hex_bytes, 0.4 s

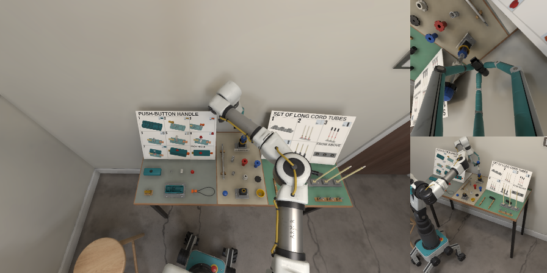R 169 815 599, 26 95 18, -25 -12 96, 22, tips 0 -16 198, 19 10 200, -13 8 198. Base. Camera 1012, 0 85 53, 100 0 0

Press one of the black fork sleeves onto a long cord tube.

7526C849384A841597F6E800800800800800800800800800800800800
